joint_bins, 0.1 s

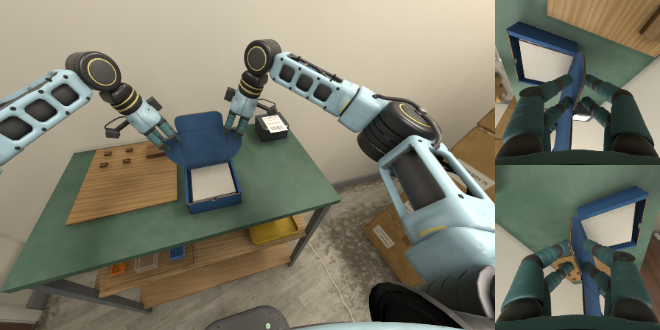R joints 90 31 -75 75 95 -85 -116, 586 -93 185, 13 35 -93, -94 34 -1, 13, tips 19 -15 131, 19 14 131, -19 15 131, -19 -14 131. L joints 94 31 -80 74 99 -82 -117, 587 90 184, 13 -35 -93, 94 33 1, 13, tips 19 15 132, 19 -14 131, -19 -15 131, -19 14 131. Torso joints 670. Base. Head -15 47. Camera 132 -20 520, 66 -18 -73, -26 -97 0

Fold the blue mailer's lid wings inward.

129 130 126 136 122 131 149 29 128 128 128 128 128 128 128 128 128 128 128 128 129 131 126 137 123 132 150 29 128 128 128 128 128 128 128 128 128 128 128 128 129 128 128 128 128 128
